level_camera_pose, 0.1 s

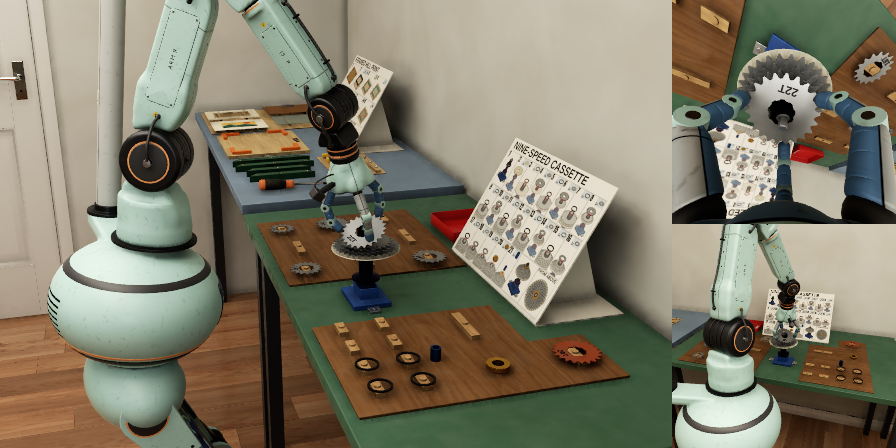R 44 555 1568, 21 96 17, -27 -11 96, 83, tips 0 -51 147, 41 24 147, -43 25 147. Base. Camera 718, 0 33 94, 100 1 0
R511639642521596517473489596083t500500500i500500500m500500500 B500500500

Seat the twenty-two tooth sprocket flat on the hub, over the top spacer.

R512638643516598512474492596073t500504500i497498500m506497500
